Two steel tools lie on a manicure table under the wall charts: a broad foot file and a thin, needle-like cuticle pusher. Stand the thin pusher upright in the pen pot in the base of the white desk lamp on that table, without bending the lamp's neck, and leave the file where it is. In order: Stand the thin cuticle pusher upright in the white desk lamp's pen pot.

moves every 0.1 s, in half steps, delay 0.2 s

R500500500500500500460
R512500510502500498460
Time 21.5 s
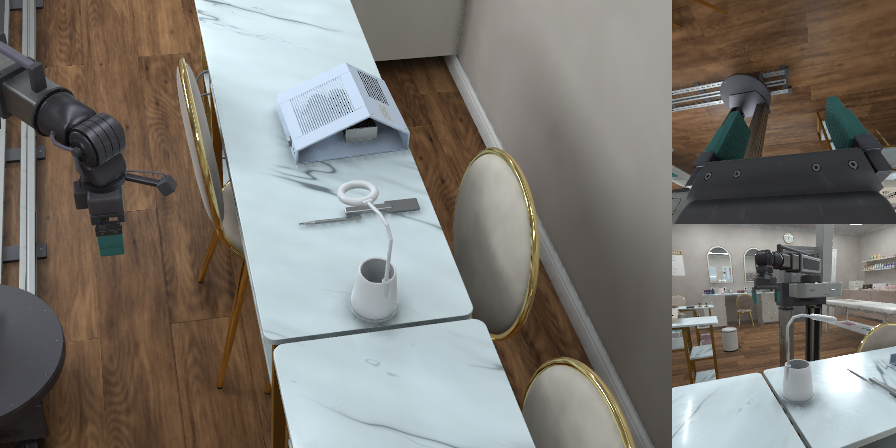C544 R423802555500600500521500402094e404754571

R534500525503500493460
R559500544503500487460
R579498558502498483460
R589498568504498481500
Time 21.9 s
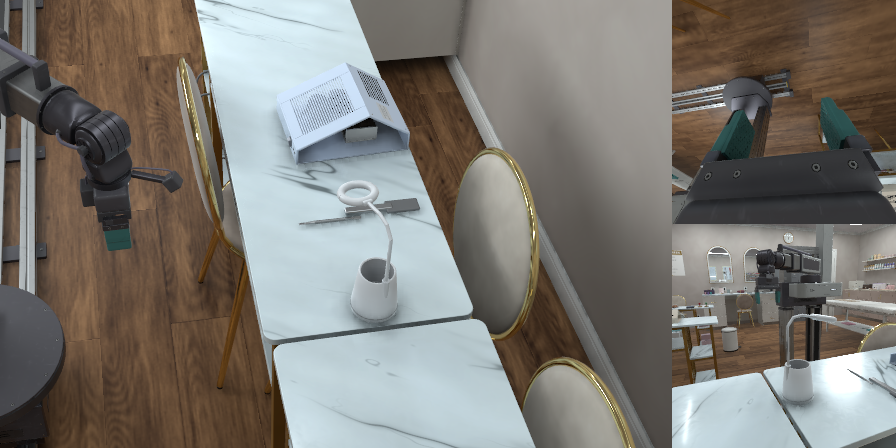C544 R429802559504600501521500402074e407754573

R591496570504498481500
R592494572506500480500
R594494571505500478500
R593492569505498478500
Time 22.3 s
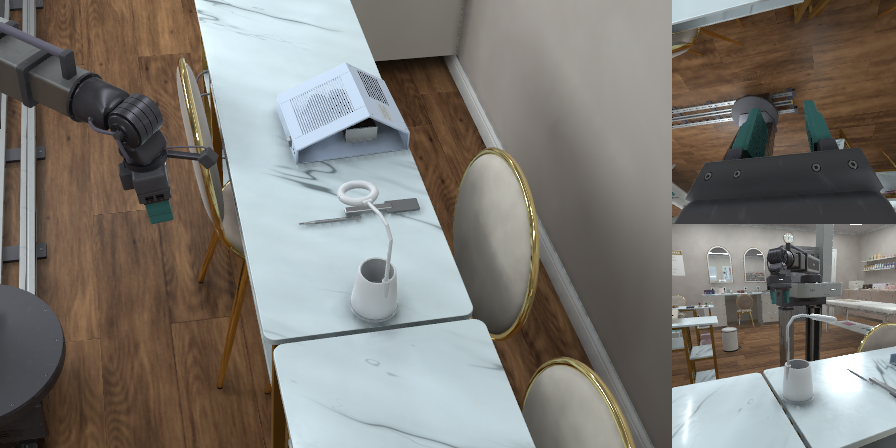C544 R446802573516599504522500402043e417754583

R594490571505498478500
R592490572505498478500
R592488572505500478500
R591488570505500478500
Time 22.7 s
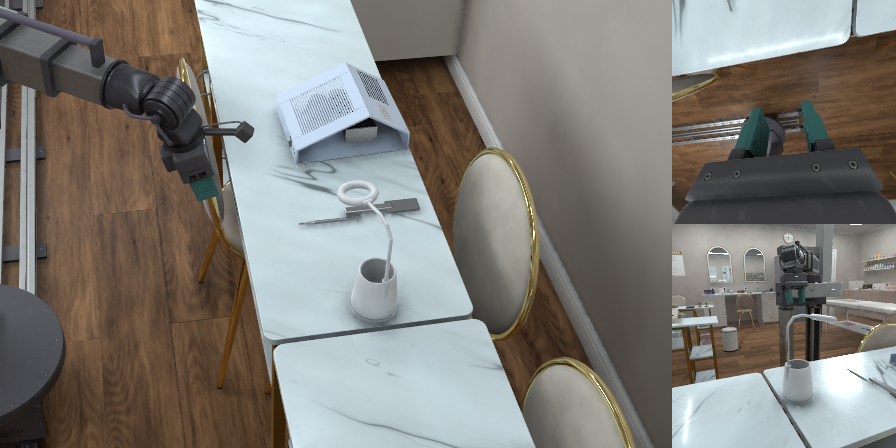C544 R465800586529595507523500403043e427754593

R592486572505498478500
R592486572505498478500
R592484572505498478500
R592482572505500478500
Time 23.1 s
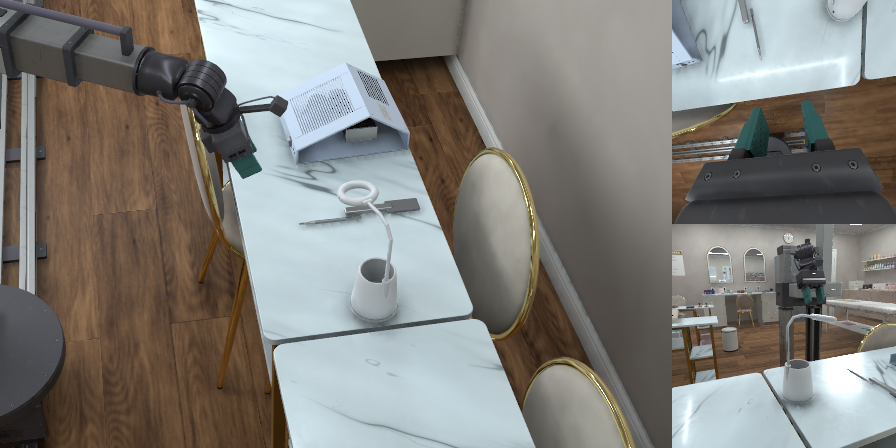C544 R482798600542590510523500403043e438754602

R592480572505498478500
R583480568506498480500
R573482559504498483500
R558484548503500487500
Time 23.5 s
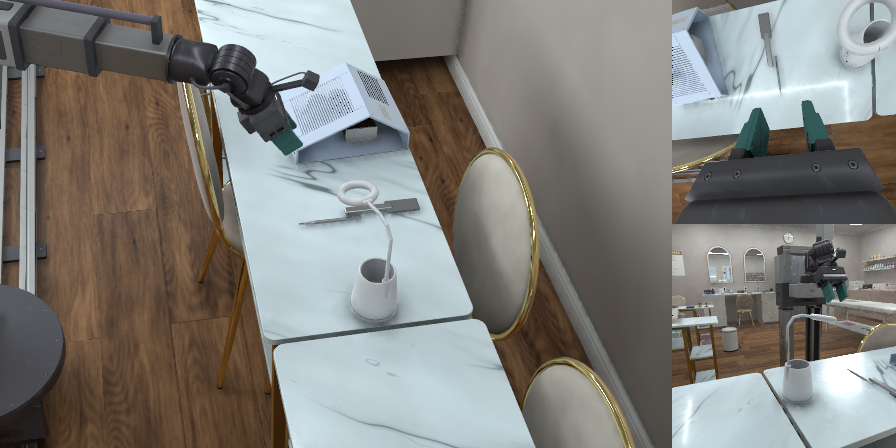C544 R499795614553584513524500403043e449754612

R544488533502500489500
R527492521503500493500
R512496510
hold
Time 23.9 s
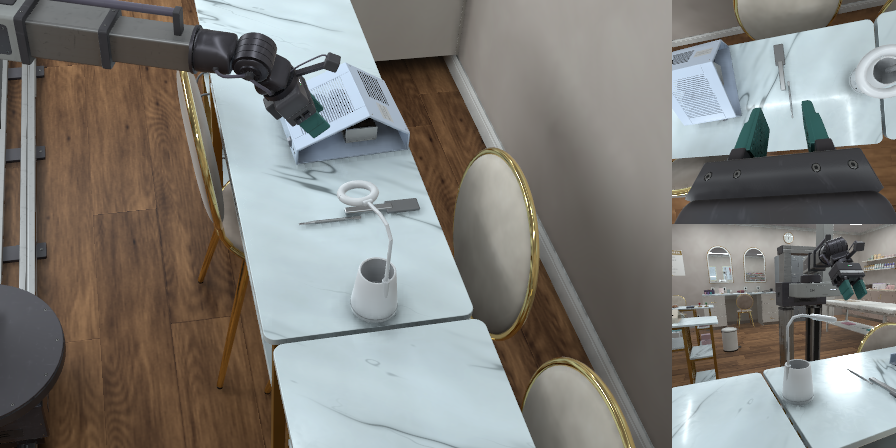C544 R509792621559579514524500403043e455754618

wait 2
R500502500
R500510500e500510500
R500520500e500522500
R500534500e498534498
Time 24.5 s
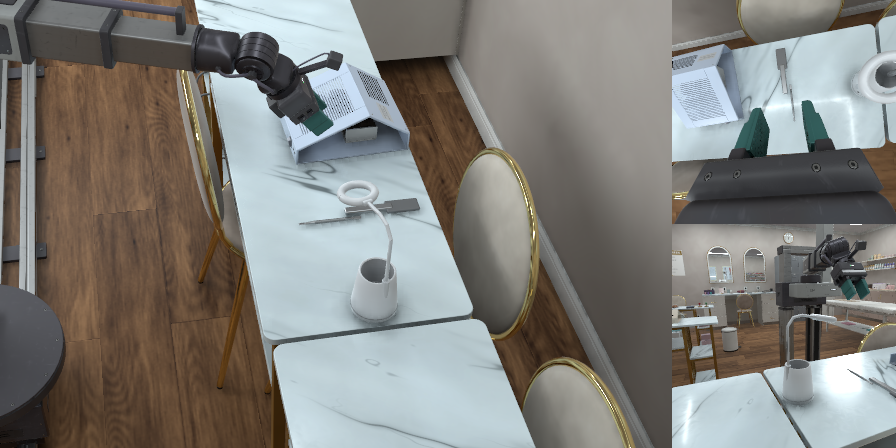C544 R509792622559579515524500403043e456754618

R500542500e500542500
R500552500e502546500
R500562500e506548501
R500560500e504550501
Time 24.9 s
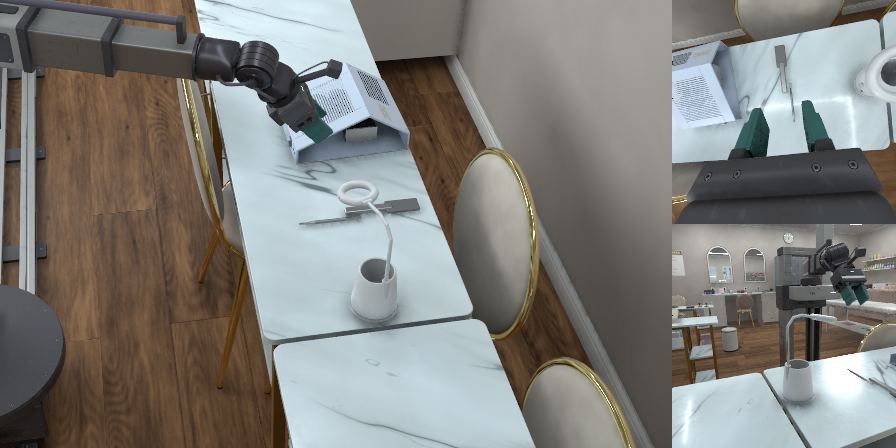C544 R509799622559579515524500403043e456762618

R500560500e502548500
R500560500e502550500
R500558500e502550500
R500558500e500550500
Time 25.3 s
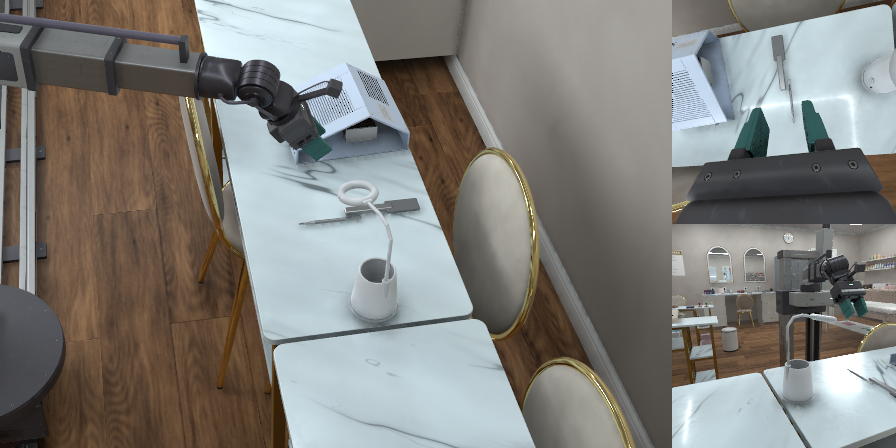C544 R509809622558580515524500403043e456772618

R500558500e500550500
R500556500e500548500
R500560500e502550500
R500560500e502550500
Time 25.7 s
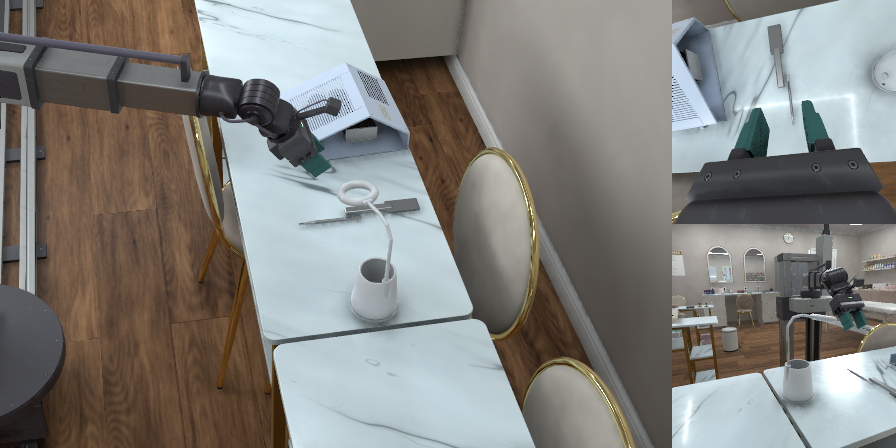C544 R509819622558580515524500403043e456782618

R500558500e500548500
R500558500e500548500
R500558500e500548500
R500558500e500548500
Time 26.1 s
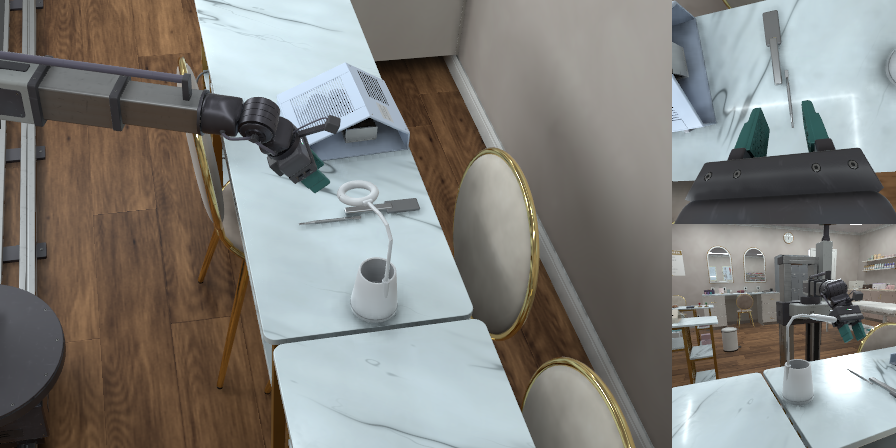C544 R509830622558580515524500403043e456792618

R500558500e500548500
R500556500e500550500
R500556500e500550500
R500552500e498550498
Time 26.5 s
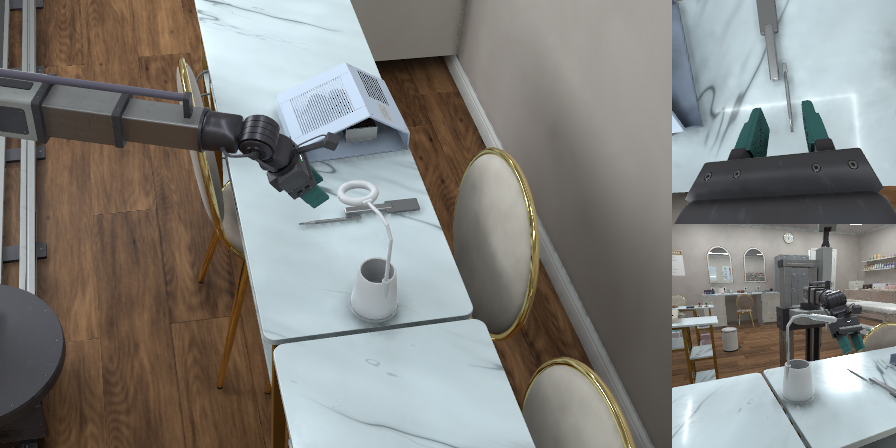C544 R509840622558580515524500403043e456802618

R500544500e496548499
R500532500e496536499
R500518500e498520498
hold
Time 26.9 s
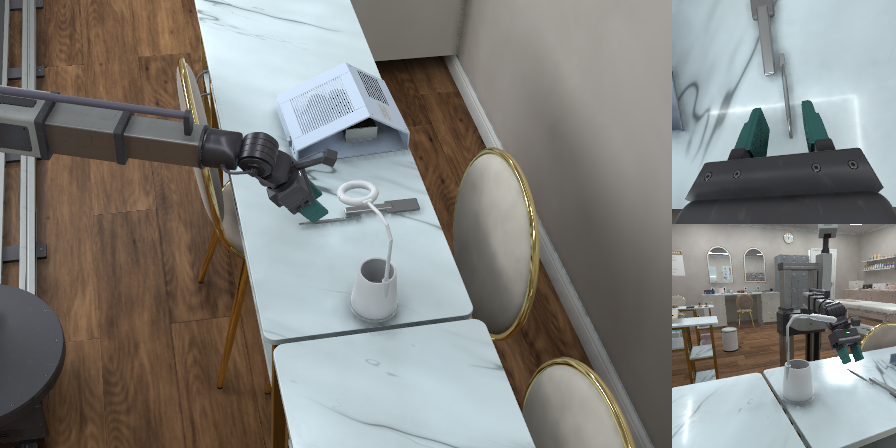C544 R509849622559579515524500403043e455811618

hold
hold
R500502498498500502500
R497508497497502507500
R497514497497504513500
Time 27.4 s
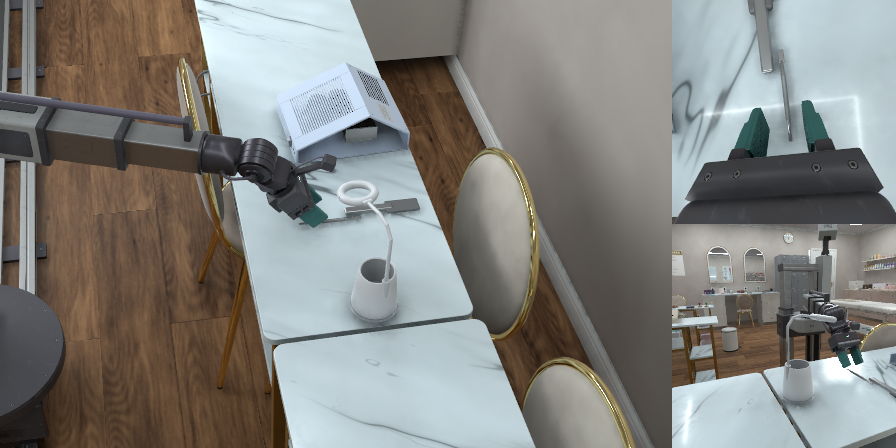C544 R509850622559579515524500403043e456811618

R497518497496506519500
R498516498496504517500
R500512500497502513500
R500508500498500509500
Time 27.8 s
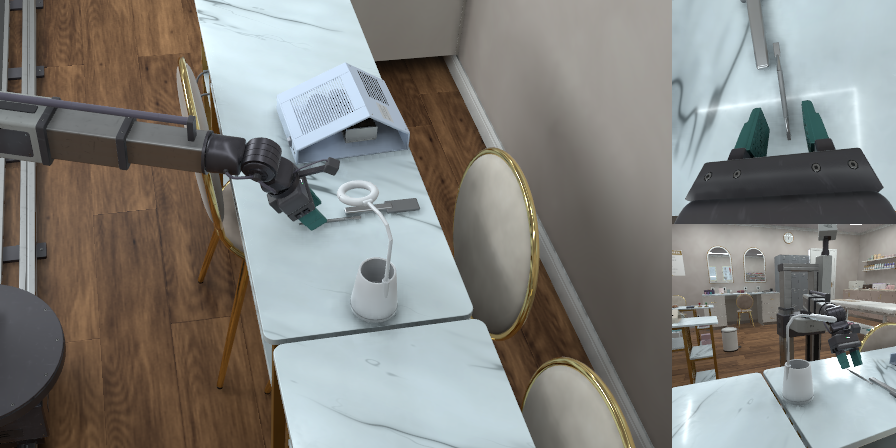C544 R509853621552585512521500402043e459811619

R500506500499500506500
R500504500499500504500
hold
hold
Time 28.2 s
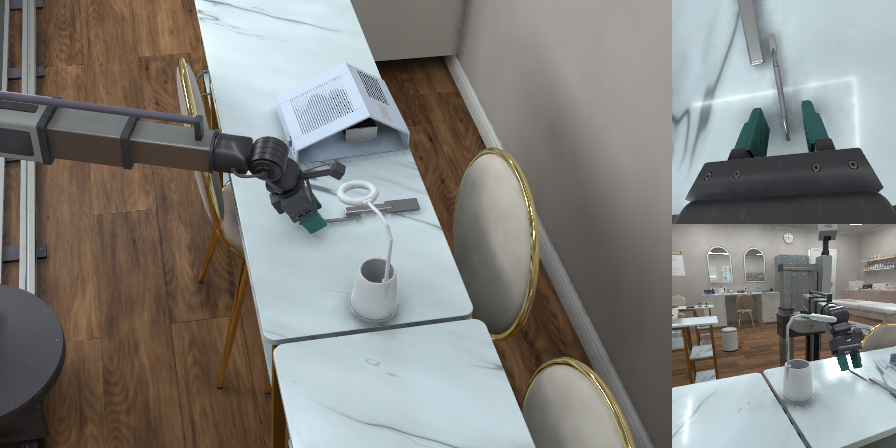C544 R508854621547588510521500402043e461811619

hold
R500500500500500500460
R500500500500500500460
R500500500500500500460
hold
R500500500500500500460
hold
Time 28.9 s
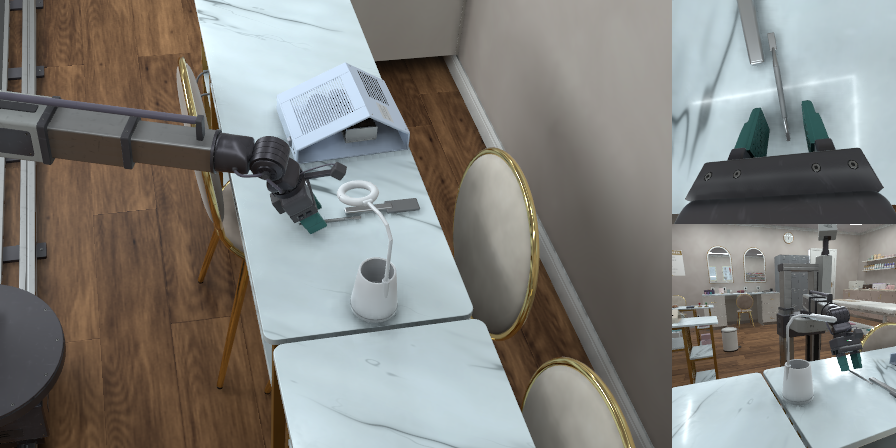C544 R509854621547588510521500402037e461811619

hold
hold
hold
hold
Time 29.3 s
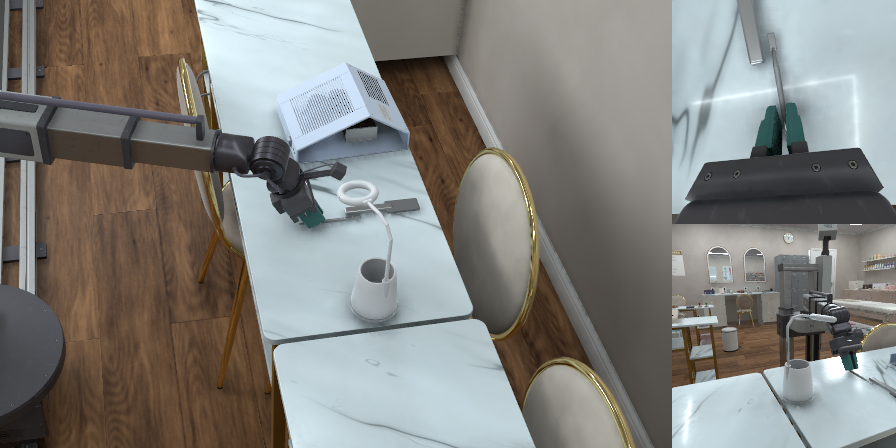C544 R509854621547588510521500402007e461811619

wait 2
R500496500
R500484500e500486500
R500474500e500474500
R500474500e500474500
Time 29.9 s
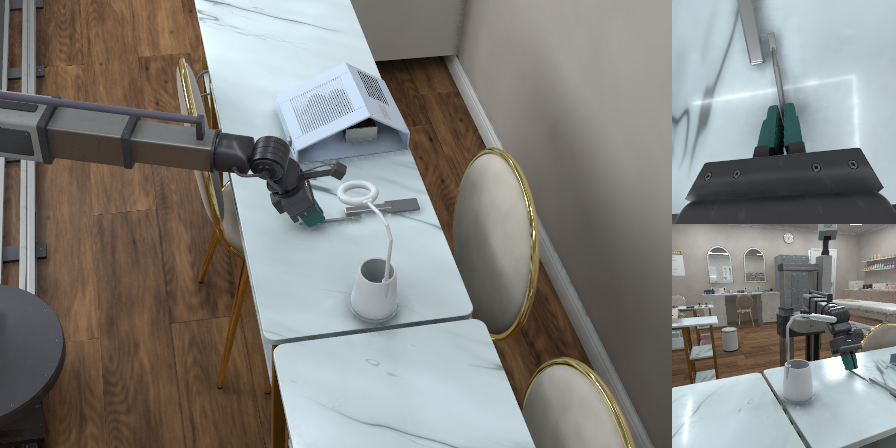C544 R509853621547588510521500402006e461810619

R500486500
hold
R500500500
hold
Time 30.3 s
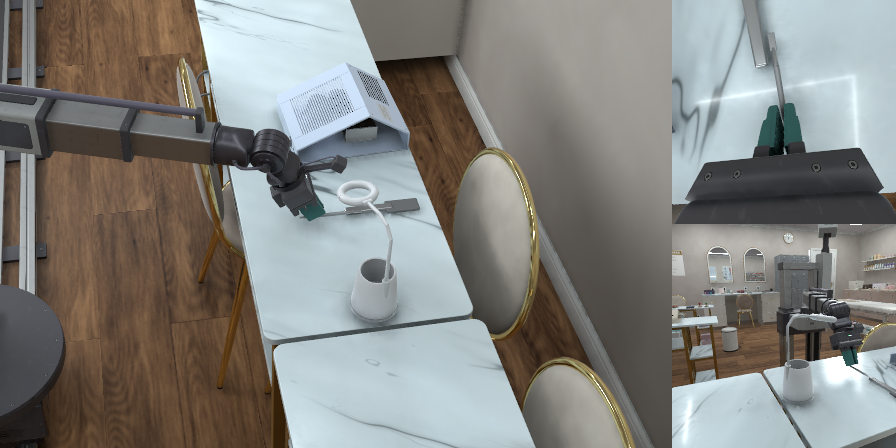C544 R509850621547588510521500402006e461807619

hold
R496498501508506500500
R494496501516512500500
R492492502527518500500
R493490504533520499500
R492488502535522500500
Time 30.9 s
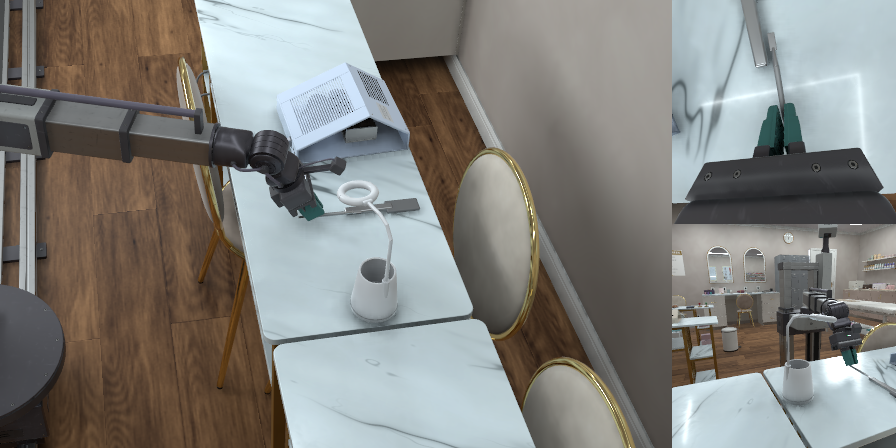C544 R508850621547587514516507401006e460807617

R492486502535522500500
R492484500535522500500
R492482500537522500500
R493482497537522500500
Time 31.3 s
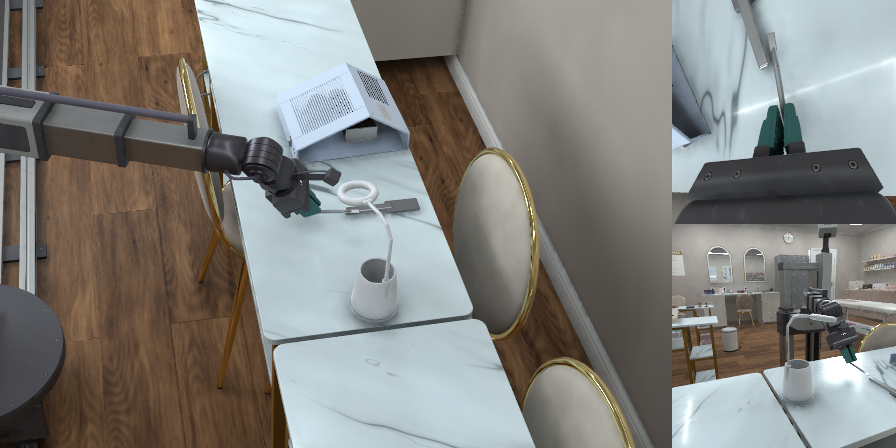C544 R506847622550583526501530404006e457807613

R495480497537522500500
R495476497537522500500
R494474493537522500500
R496474493535520500500
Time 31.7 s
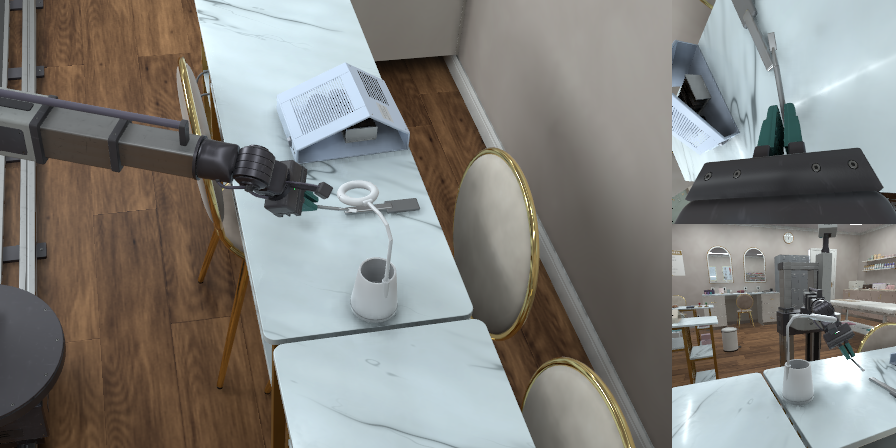C544 R505844621555575538487552416006e453807608

R496472491535520500500
R497470488537522500500
R497470486537522500500
R499470486537520500500
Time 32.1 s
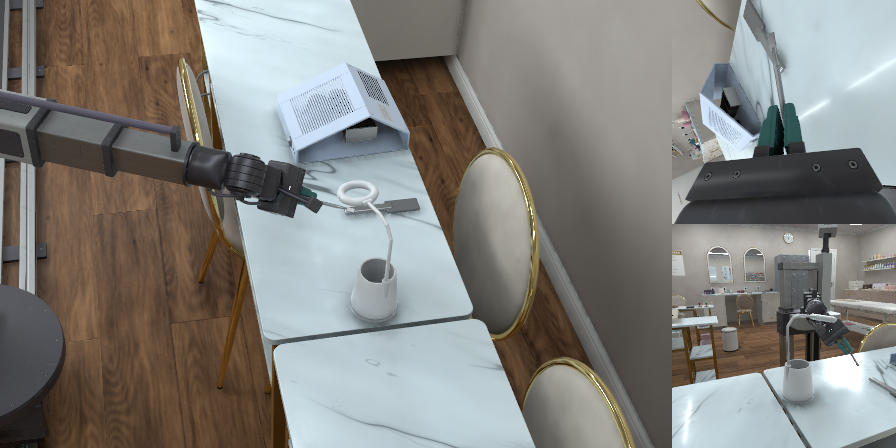C544 R504839619561565546476570433006e450807603

R498468482536520498500
R498468480536520498500
R498468480537520500500
R499466478539520499500
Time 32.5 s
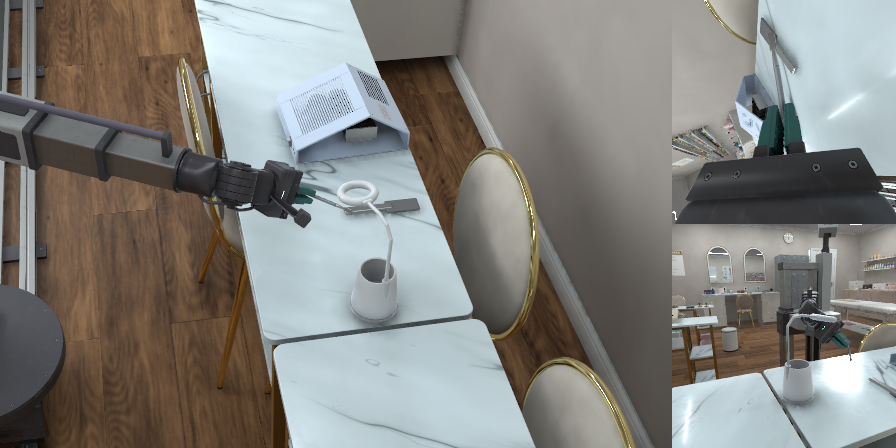C544 R504833616568553552468584457006e446807598

R500466473539520499500
R500466471536520498500
R499466469537520500500
R499466469539520499500
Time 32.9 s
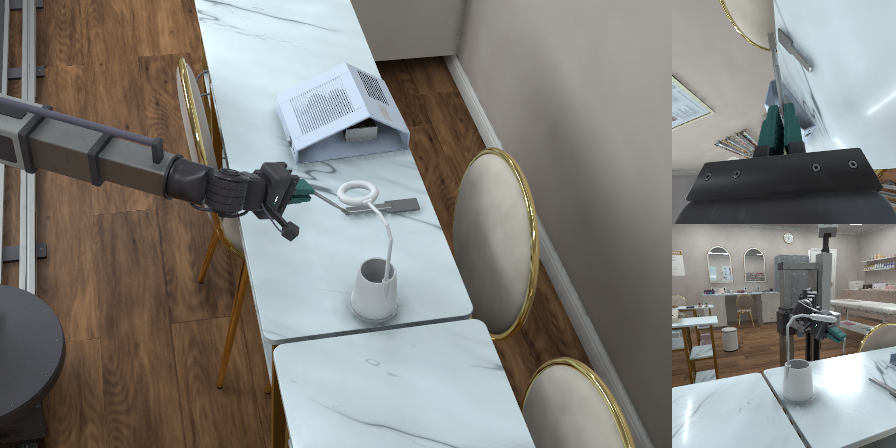C544 R504826612575540554463592484006e443807593

R501466467539520499500
R500468465537518500500
R500468463537518500500
R501470461537518500500
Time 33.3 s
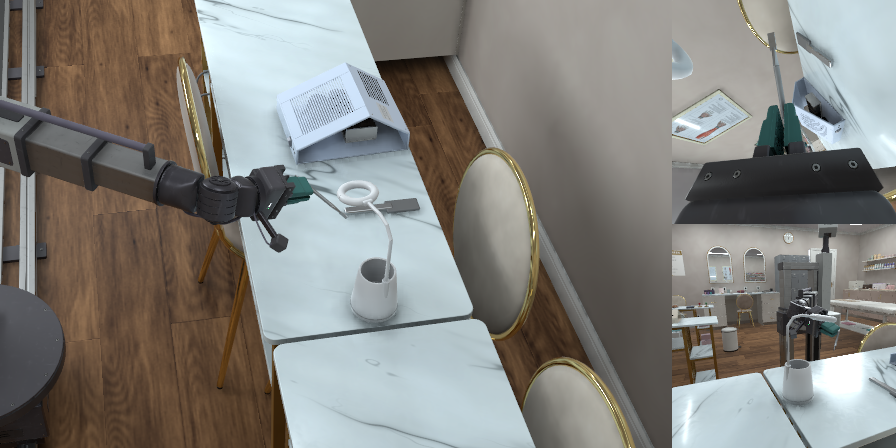C544 R504820605582526552462592513006e440807589

R501470459539520499500
R503472458537520500500
R503474458539518499500
R505476458537518502500
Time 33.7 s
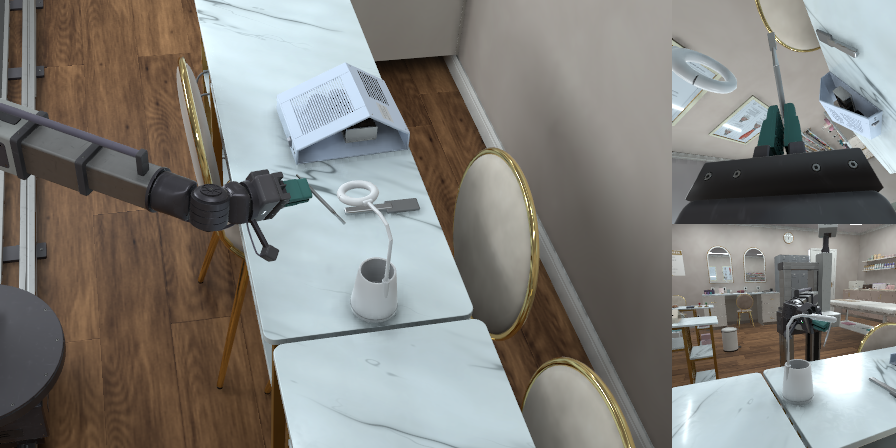C544 R504814598588515546465585540006e438807585

R506478456537518502500
R508478455537518502500
R508482455539518501500
R510484455540518503500
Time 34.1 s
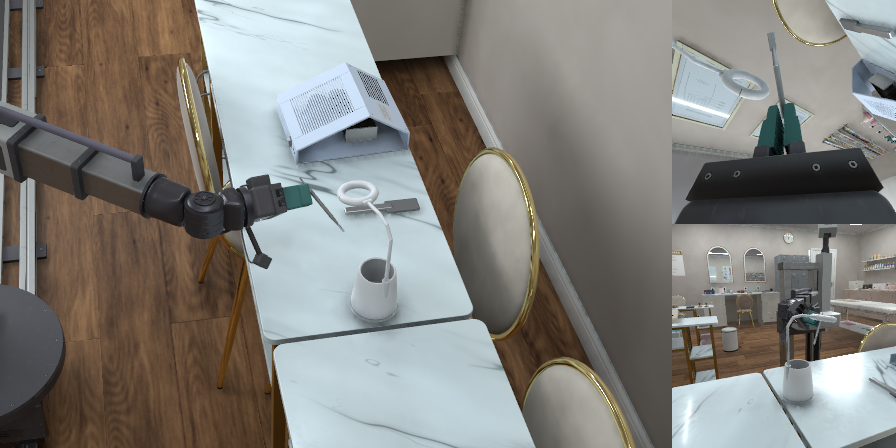C544 R505809589593505538470571564006e437807581

R512484454538518504500
R517488455538518504500
R519492459538518506500
R522496460538518506500
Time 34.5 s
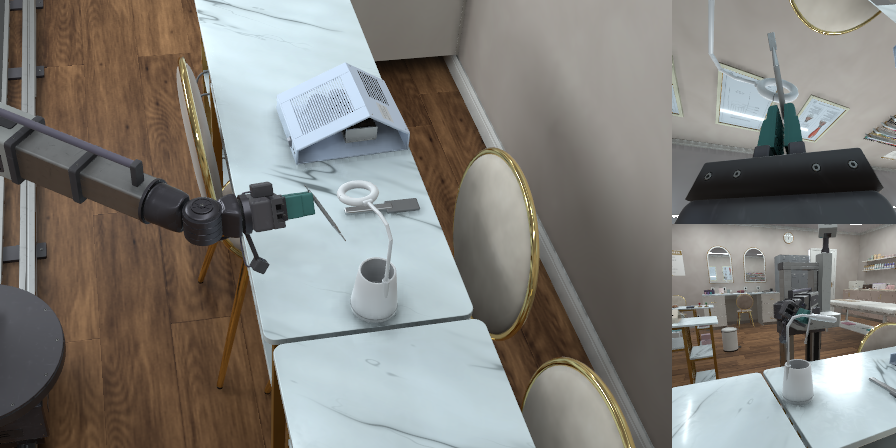C544 R507807580596498527478550583006e438807578

R526498461536518506500
R531502462537516508500
R535506465537516508500
R537508471533516509500
